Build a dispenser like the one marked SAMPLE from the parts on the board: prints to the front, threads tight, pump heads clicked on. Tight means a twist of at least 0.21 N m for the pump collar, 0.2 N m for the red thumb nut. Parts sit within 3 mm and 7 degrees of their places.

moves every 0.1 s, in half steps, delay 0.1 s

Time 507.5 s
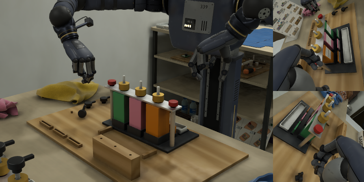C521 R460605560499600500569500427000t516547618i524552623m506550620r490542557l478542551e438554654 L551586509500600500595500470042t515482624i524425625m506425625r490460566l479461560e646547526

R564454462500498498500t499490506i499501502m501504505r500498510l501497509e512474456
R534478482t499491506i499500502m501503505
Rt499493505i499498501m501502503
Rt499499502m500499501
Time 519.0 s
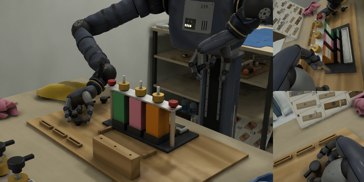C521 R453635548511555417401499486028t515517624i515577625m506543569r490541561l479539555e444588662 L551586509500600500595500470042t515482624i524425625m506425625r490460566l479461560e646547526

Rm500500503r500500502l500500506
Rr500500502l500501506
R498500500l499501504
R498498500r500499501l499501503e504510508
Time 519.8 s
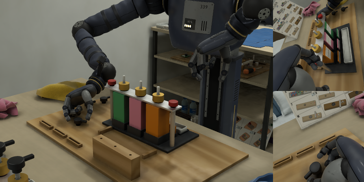C521 R453634548512555417401499486029t515516624i515577625m506543574r490540566l478540564e445589663 L551586509500600500595500470042t515482624i524425625m506425625r490460566l479461560e646547526

R498478494524472520500e482456498
R498478492532462526500l500500498
R498478492536458528500l500500498
R500480492538458528500
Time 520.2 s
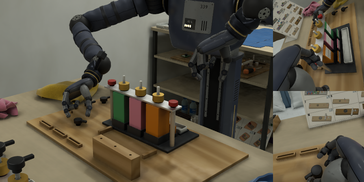C521 R453630547518569430406490466029t515516624i515577625m506543574r490540566l479540562e442581663 L551586509500600500595500470042t515482624i524425625m506425625r490460566l479461560e646547526

R500484492538458528500
R502488490538456528500l500499499e492428460
R502492490538456528500e496426456
R502496490536458530500e502434452
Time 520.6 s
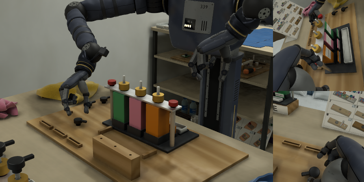C521 R453628546519589458425486436029t515516624i515577625m506543574r490540566l478539560e439567657 L551586509500600500595500470042t515482624i524425625m506425625r490460566l479461560e646547526

R504500490536458530500
R504502492536458528500
R502502494532464524500
R502502496524472518500
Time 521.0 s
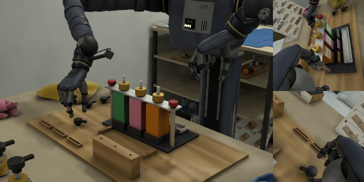C521 R453628546509598484447492415029t515516624i515577625m506543574r490540566l478539560e440554646 L551586509500600500595500470042t515482624i524425625m506425625r490460566l479461560e646547526

R502502500514484510500
hold
hold
R500500500
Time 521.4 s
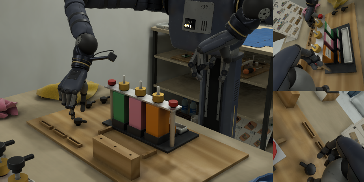C521 R453628545500600500463500407029t515516624i515577625m506543574r490540566l478539560e442550641 L551586509500600500595500470042t515482624i524425625m506425625r490460566l479461560e646547526

hold
Rt499497501i501504501m500500505
Rt499489501i503513501m499502521
Rt500480500i505522500m498523542
Rt500477498i506521498m500555543
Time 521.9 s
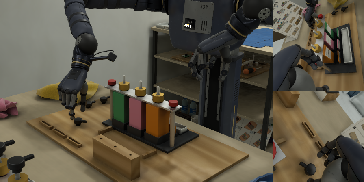C521 R453629545500600500463500407036t515512625i516583626m506542582r490540566l478539560e442551641 L551586509500600500595500470042t515482624i524425625m506425625r490460566l479461560e646547526

Rt500483497i506512498m501553526
Ri504507499m502537507
Rm501516500
hold
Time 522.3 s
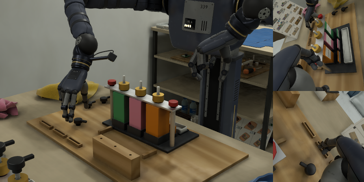C521 R453629545500600500463500407095t515489623i523603625m506595626r490540566l478539560e442551641 L551586509500600500595500470042t515482624i524425625m506425625r490460566l479461560e646547526

hold
hold
R500502502t500511502i500491502m500496500
R500504502
R500506502i500493501m500496500
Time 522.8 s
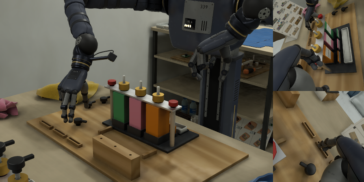C521 R453629546500600500463500407096t515490623i524603625m506605625r490540566l478539560e442551641 L551586509500600500595500470042t515482624i524425625m506425625r490460566l479461560e646547526

R500508502t500505500i500496500m500495500
R500508502t500504500
R500508502t500504500i500497500m500495500
R500508500t500505500i500497500m500495500
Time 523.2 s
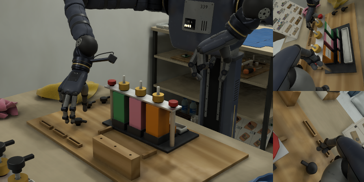C521 R453630546500600500463500407081t515501624i524595626m506598625r490540566l478539560e442552641 L551586509500600500595500470042t515482624i524425625m506425625r490460566l479461560e646547526

R500510500i500497500m500495500
R502510500t500504500i500497500m500495500
R500508500t500504500i500497500m500495500
R500508500t500504500i500497500m500495500
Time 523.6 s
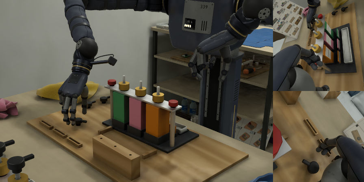C521 R453632546500600500463500407071t515505624i524591626m506592625r490540566l478539560e442553641 L551586509500600500595500470042t515482624i524425625m506425625r490460566l479461560e646547526

R500508500t500504500i500497500m500495500e502500494
R500508500t500504500i500497500m500495500e502500494
R500506500t500504500i500497500m500495500e502498494
R502506500t500504500i500497500m500495500e500502500
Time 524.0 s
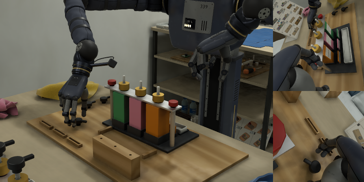C521 R453634546500600500463500407061t515510625i524587626m506586625r490540566l478539560e442553640 L551586509500600500595500470042t515482624i524425625m506425625r490460566l479461560e646547526

R500504500t500503500i500496500m500495500
Rt500503500i500496500m500495500
Rt500503500i500496500m500495500
Rt500503500i500496500m500495500
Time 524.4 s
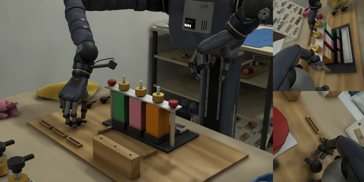C521 R453635546500600500463500407052t515514625i524583626m506579626r490540566l478539560e442554640 L551586509500600500595500470042t515482624i524425625m506425625r490460566l479461560e646547526

Rt500504500i500495500m500495500
Rt500504500i500495500m500495500
Rt500504500i500494500m500495500
Rt500504500i500494500m500495500
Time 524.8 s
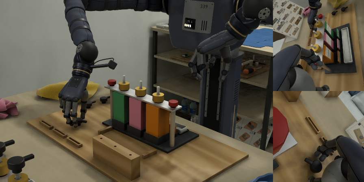C521 R453635546500600500463500407041t515519625i524577626m506573625r490540566l478539560e442554640 L551586509500600500595500470042t515482624i524425625m506425625r490460566l479461560e646547526

Rt500504500i500494500m500495500
Rt500504500i500494500m500495500
Rt500505500i500493500m500495500
Rt500505500i500493500m500495500
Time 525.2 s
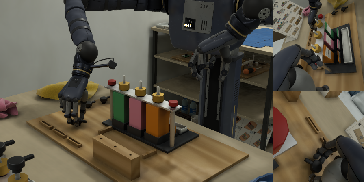C521 R453635546500600500463500407031t515523625i524570626m506567626r490540566l478539560e442554640 L551586509500600500595500470042t515482624i524425625m506425625r490460566l479461560e646547526

Rt500505500i500493500m500494500
Rt500500499i500493500m500499500
Rt501509498i499495498m500496498
Rt502525492i498490496m500490495r500500498l501501498
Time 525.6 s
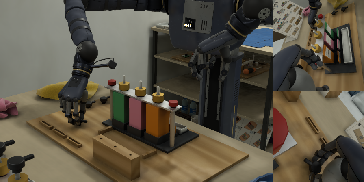C521 R453635546500600500463500407022t515525625i524562626m506562626r490540566l478539560e442554640 L551586509500600500595500470042t515482624i524425625m506425625r490460566l479461560e646547526

Rt503531489i498488495m500488494r500500497
Ri498487495r500500497l501501497
Ri498485495m499486494r500500497
R500498500t503529489i497485494r500500497l500500498
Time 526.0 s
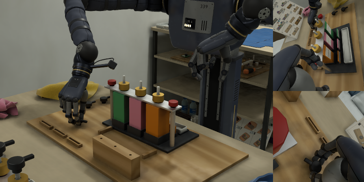C521 R453635546500600500463500407019t515528624i524562626m507562625r490540564l479540558e442554640 L551586509500600500595500470042t515482624i524425625m506425625r490460566l479461560e646547526

R500494500i497484494m499485493r500500497l500500498
R500492500t503530488r500500497l500500498
R500490500t504531488l500501498
R500490500t504532488i497483494m499485493r500501497l500501498
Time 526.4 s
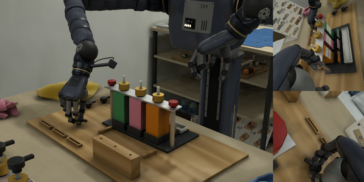C521 R453634546500600500463500407019t515528624i524562626m506562625r490540560l479540555e442553640 L551586509500600500595500470042t515482624i524425625m506425625r490460566l479461560e646547526

R500488500t504532487m499484493l500501498
R500488500t504533486i496483493m499484492l500501498
R500490500t504534486i496482493r499501499
R500494500m500483492
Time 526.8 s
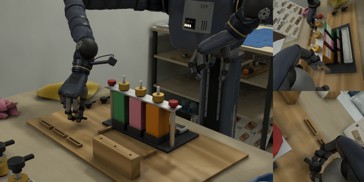C521 R453632546500600500463500407018t515529624i524562626m506562625r490541557l478541552e442552641 L551586509500600500595500470042t515482624i524425625m506425625r490460566l479461560e646547526

Rt504535485i497481492m500483492r499502499
hold
Rt504536484
Rt505537483i497480492m498482491
